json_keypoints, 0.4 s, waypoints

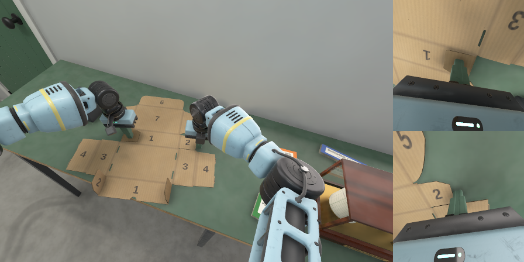R 534 -246 872, 1 0 -100, -8 -100 0, 0. L 561 31 880, -2 -17 -99, 9 98 -17, 0. Base. Camera 138 -201 1500, 59 -4 -80, 2 -100 6
{"right": {"points": [532.5, -246.3, 992.0, 534.6, -236.2, 872.1, 532.9, -256.1, 872.0]}, "left": {"points": [562.8, 50.7, 997.8, 561.6, 40.5, 877.9, 559.9, 20.9, 881.2]}, "base": [0.0, 0.0, 0.000]}

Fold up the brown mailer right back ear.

{"right": {"points": [534.1, -239.8, 989.6, 536.2, -229.7, 869.6, 534.6, -249.7, 869.6]}, "left": {"points": [562.6, 50.6, 992.9, 560.8, 40.3, 872.9, 559.1, 20.3, 876.4]}}
